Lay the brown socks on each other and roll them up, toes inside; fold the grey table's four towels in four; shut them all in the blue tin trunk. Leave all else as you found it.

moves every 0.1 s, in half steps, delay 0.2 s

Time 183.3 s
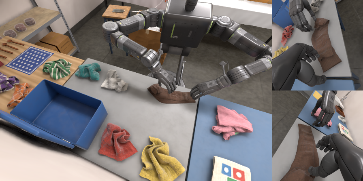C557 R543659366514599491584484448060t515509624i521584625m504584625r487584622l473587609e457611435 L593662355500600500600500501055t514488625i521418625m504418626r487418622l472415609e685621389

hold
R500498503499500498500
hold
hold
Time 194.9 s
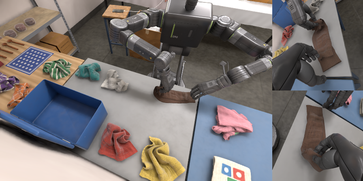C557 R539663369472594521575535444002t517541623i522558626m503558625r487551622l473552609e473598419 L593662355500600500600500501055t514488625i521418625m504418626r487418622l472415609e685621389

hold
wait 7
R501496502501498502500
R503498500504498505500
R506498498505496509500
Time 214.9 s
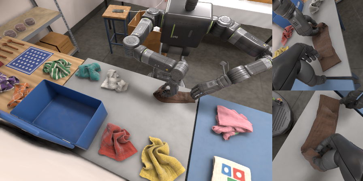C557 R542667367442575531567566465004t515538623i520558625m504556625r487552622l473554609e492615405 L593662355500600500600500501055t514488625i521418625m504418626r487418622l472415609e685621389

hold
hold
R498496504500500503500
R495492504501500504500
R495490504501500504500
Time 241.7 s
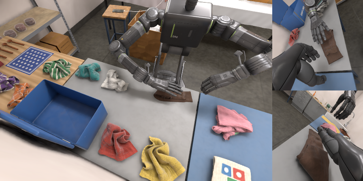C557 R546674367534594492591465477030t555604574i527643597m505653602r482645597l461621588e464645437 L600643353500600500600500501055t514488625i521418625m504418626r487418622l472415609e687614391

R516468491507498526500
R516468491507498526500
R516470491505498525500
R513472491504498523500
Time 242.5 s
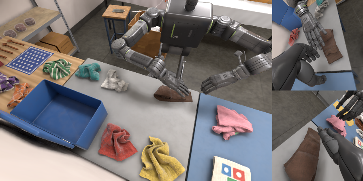C557 R551662363501600500598499479030t555604574i527643597m505653602r482645597l460621588e473629419 L600643353500600500600500501055t514488625i521418625m504418626r487418622l472415609e687614391

hold
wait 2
Rt503498501i499498502l500500499
Rt519481511i498490510m500493506r500498503
Rt521453530i496480519m500481515r502489511l501499501
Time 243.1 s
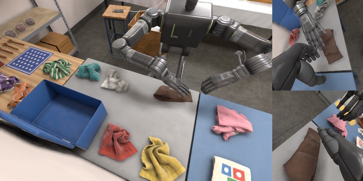C557 R551662363500600501598501479030t555604574i527643597m505653602r482645597l460621588e474628418 L600643353500600500600500501055t514488625i521418625m504418626r487418622l472415609e687614391

Rt499426543i496473521m499467520r503481516l505495505
Rt456412539i497474516m499468515r504471518l509489510
Rt445431520i498482509m500473508r503474513l509489509
Rt460460503r502483507l505493505
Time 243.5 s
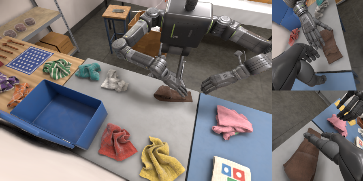C557 R551662363500600501598501479064t570544613i523619618m504626621r485630611l465615595e474628418 L600643353500600500600500501055t514488625i521418625m504418626r487418622l472415609e687614391

Rt483482497l502497502
Rt490493498m500499500
Rt494501500i500496501m500499500r500498500l501499501
R500498503498500501500t496508501i500489502m500493500r500493500l501495503
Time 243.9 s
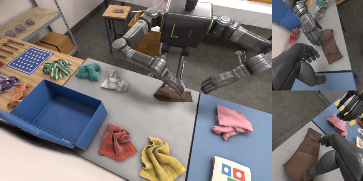C557 R551662363500600501598501479096t521489624i521606624m504606625r487608621l471605602e474628418 L600643353500600500600500501055t514488625i521418625m504418626r487418622l472415609e687614391

Rt499513501i500484501m500488500r500488500l501491505e499492498
R503500503t500512501i500487500m500488500r500488500l501492504
R503502503501500502500i500490500m500488500r500488500l500490504
R502504506i500489500m500488500r500488500l500490503
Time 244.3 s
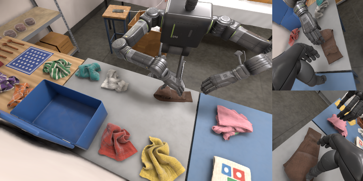C557 R551662363499600500598501479087t515495624i521595626m504599625r487600622l472600605e474628418 L600644353500600500600500501055t514488625i521418625m504418626r487418622l472415609e687614391

R501504504500500503500i500488500m500488500r500488500l500490502
R501504504500500503500t499502498i500496500m500488500r500488500l500489500
R503504503500500503500t499507499i500496500m500495500r500495500l500496500
R503502503500500503500t500509500m500496500r500496500l500496500
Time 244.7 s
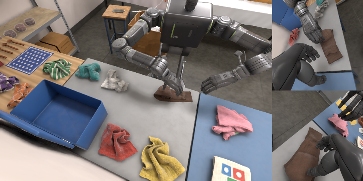C557 R552663363497600501598503479061t516504625i521578625m504582626r488582622l473585609e474627418 L600643353500600500600500501055t514488625i521418625m504418626r487418622l472415609e687614391

R502502506500500503500t500511500i500497500l500497500
R502504506500500503500t500502500i500498500m500498500r500498500
R502504506501500504500t500500499i500499500l500500499
R503504503t500504500l500499500
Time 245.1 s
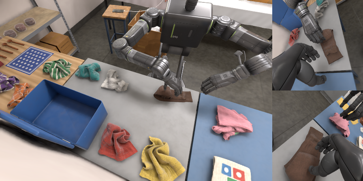C557 R553664364495600501598505479046t515515625i521575626m504576625r488576622l472578609e475627417 L600643353500600500600500501055t514488625i521418625m504418626r487418622l472415609e687614391

R503504503t500505500i500498500m500499500l500500501
R501504504500500503500t500501500i500501500l500500501
R502504506t500501500i500501500
R502502506500500503500t500501500
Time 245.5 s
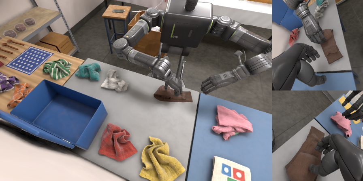C557 R553665364493600502598507479042t515517625i521574626m504575625r488576622l472578610e476627417 L600643353500600500600500501055t514488625i521418625m504418626r487418622l472415609e687614391

R503502503501500502500m500501500
R503502503501500502500
hold
hold
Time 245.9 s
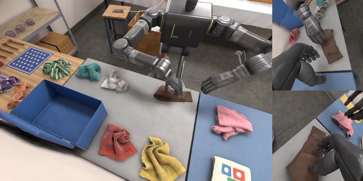C557 R554666365492600502597509479042t515518624i521575626m504575625r488576622l472578610e476627416 L600643353500600500600500501055t514488625i521418625m504418626r487418622l472415609e687614391

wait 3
R497498503
R495498504
hold
hold
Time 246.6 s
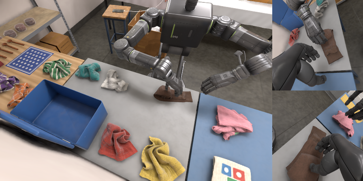C557 R554667365491600502597509479042t515518624i521575626m504576625r488576622l472578610e476627416 L600643353500600500600500501055t514488625i521418625m504418626r487418622l472415609e687614391

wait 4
R498500501
R498502501
R500508503500500503500
R500510503
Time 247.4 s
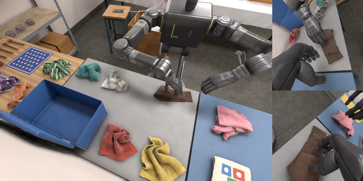C557 R554667365491600502597509479042t515518624i521575626m504576625r488576622l472578610e476627416 L600643353500600500600500501055t514488625i521418625m504418626r487418622l472415609e687614391

R500512503
R498514501
R498516501
R498516501
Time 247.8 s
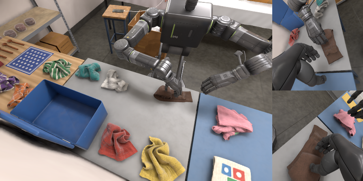C557 R554669365490599502597510479042t515518624i521575626m504576625r488576622l472578610e477629416 L600643353500600500600500501055t514488625i521418625m504418626r487418622l472415609e687614391

R500514503
R500512503
R500508503
R498504501
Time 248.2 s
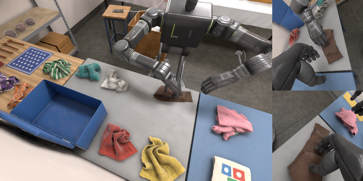C557 R554672365490599502597510479042t515518624i521575626m504576625r488576622l472578610e477630417 L600643353500600500600500501055t514488625i521418625m504418626r487418622l472415609e687614391

R498502501
Rt500501500
hold
hold
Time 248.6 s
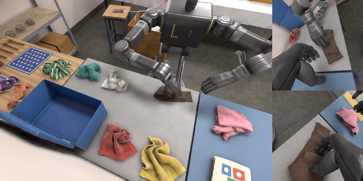C557 R554674365490599502597510479042t515518624i521575626m504576625r488576622l472578610e477631417 L600643353500600500600500501055t514488625i521418625m504418626r487418622l472415609e687614391

R497500503500500500500i500499500m500499500r500497500l500498499
R495500504501500502500t500506499i500497499m500498499r500494500l500493499
Rt500502500i500497500m500498500r500498500l500500499
R495498504500500503500t500502500i500499500m500499500r500496500l500497500
R495498504500500503500t501505500i500498500m500498500r500497500l500497500
R495498504500500503500t500504500i500496500m500496500r500496500l500495500
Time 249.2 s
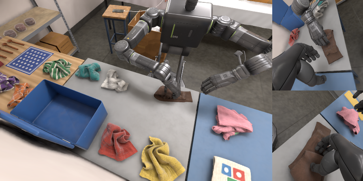C557 R553674365489599503597512479038t515520624i521573625m504574625r488572622l472574609e477631417 L600643353500600500600500501055t514488625i521418625m504418626r487418622l472415609e687614391

R495500504500500503500t500504500i500495500m500495500
R497500503500500503500t500504500i500496500m500495500r500497500l500497500
R497500503501500504500t501504500i500496500m500495500
R497500503t501504500i500496500m500495500r500496500l500496500
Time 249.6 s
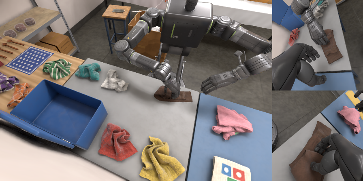C557 R552674365486599503597514480031t514524624i521569625m504570625r488568622l472570609e477630416 L600643353500600500600500501055t514488625i521418625m504418626r487418622l472415609e687614391

R495498504501500504500t500505500i500496500
R495498504501500504500t500505500i500495500m500496500r500496500l501496500
R497498503502500506500t500505500i500497500
R497500503502500506500m500499500r500494500l500494500
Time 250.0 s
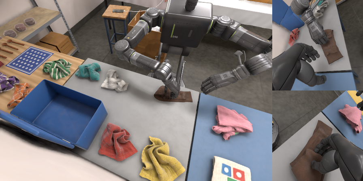C557 R552674365483598504596517480021t514528624i521563625m504564625r488564622l472566609e477629416 L600643353500600500600500501055t514488625i521418625m504418626r487418622l472415609e687614391

Rt501508498i500497499m500498499r500494500l500494500
R500500503498500501500t501509497i500495499m500497499r500495500
hold
Rt501505499
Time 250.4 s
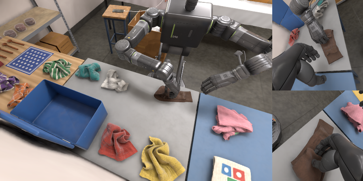C557 R551674366480598505596521480014t514532624i521561625m504562625r488558622l472560609e478628415 L600643353500600500600500501055t514488625i521418625m504418626r487418622l472415609e687614391

Rl500499500
Rm500499500r500499500
Rt501504499i500498499m500498500r500498500l500499500
Rl500499500
hold
Ri500498500l500499500
hold
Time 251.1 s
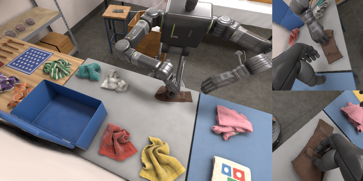C557 R551674366480598504596521480005t515538623i521557625m504558625r487555622l472556609e478628415 L600643353500600500600500501055t514488625i521418625m504418626r487418622l472415609e687614391

hold
R497496503499502498500t500504499i500497499m500498499r500499500
R495494504500504497500
R493490504499506496500m500498500
R493486504499506493500l500499500
R490482503498508491500t501504499r500499499
